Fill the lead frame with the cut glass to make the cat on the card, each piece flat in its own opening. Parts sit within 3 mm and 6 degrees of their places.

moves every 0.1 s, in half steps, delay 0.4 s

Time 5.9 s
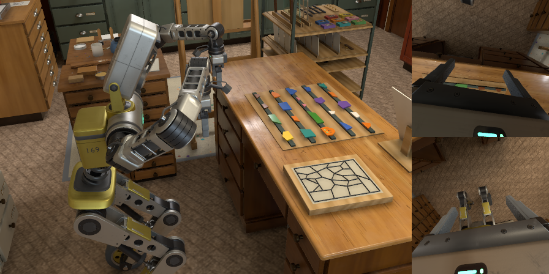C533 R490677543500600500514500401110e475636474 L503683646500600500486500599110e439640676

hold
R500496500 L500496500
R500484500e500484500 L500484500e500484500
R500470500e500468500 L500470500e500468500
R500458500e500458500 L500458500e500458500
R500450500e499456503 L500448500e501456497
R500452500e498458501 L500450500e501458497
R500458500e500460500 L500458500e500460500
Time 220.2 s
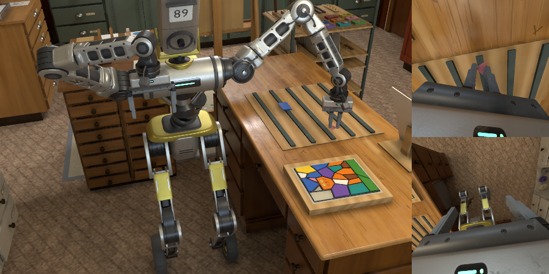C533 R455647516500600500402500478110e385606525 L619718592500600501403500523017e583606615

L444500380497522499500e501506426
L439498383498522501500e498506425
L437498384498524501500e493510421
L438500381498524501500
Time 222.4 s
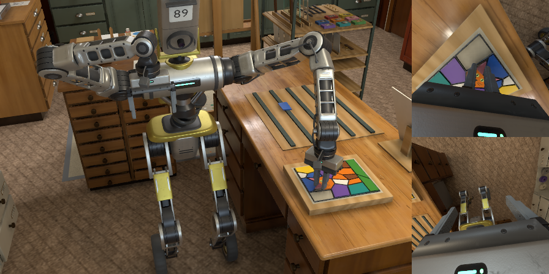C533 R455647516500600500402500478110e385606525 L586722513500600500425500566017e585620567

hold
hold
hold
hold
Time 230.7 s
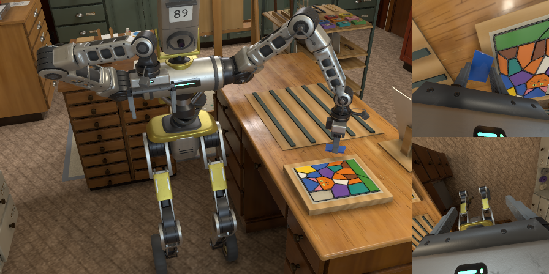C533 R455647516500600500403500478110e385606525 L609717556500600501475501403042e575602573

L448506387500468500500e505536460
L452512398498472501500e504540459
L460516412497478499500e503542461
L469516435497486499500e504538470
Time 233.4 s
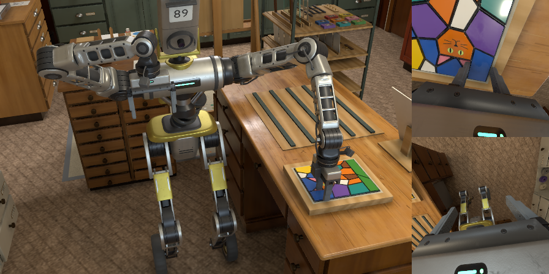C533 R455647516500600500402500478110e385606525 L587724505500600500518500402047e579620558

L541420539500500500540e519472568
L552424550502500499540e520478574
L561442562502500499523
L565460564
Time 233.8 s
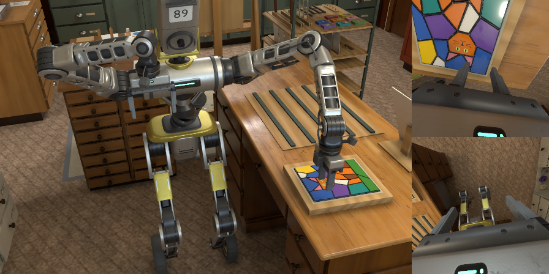C533 R455647516500600500402500478110e385606525 L590709508500600500518500402068e584616570

L560478560
L552490550
L540498537
L527500523
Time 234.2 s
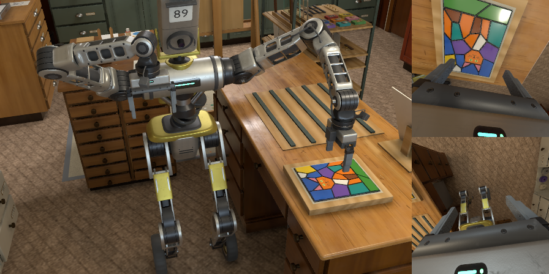C533 R455647516500600500402500478110e385606525 L602696521500600499518499402110e589614586

L513500511
hold
hold
L500500500
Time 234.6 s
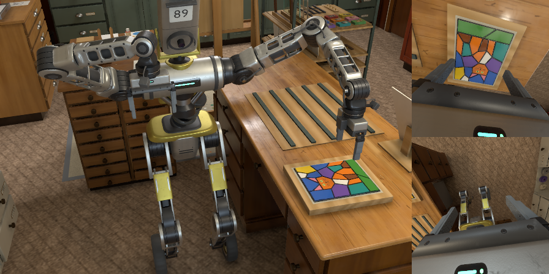C533 R455647516500600500402500478110e385606525 L611695529500600500518500402110e591616594

hold
hold
hold
hold
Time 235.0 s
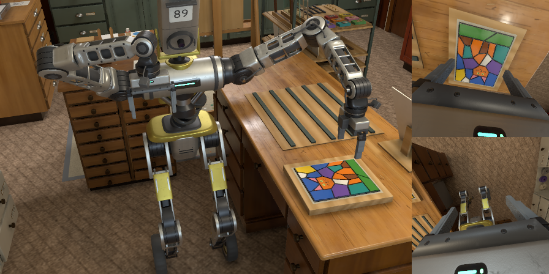C533 R455647516500600500402500478110e385606525 L611695530500600500518500402110e591616595

hold
hold
hold
hold
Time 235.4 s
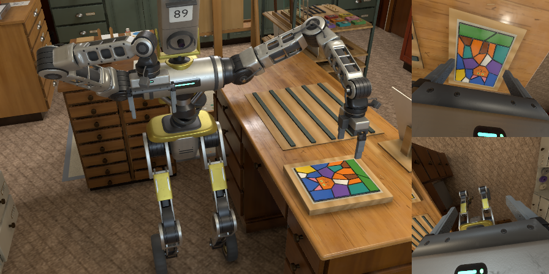C533 R455647516500600500402500478110e385606525 L611695530500600500518500402110e591616595

done
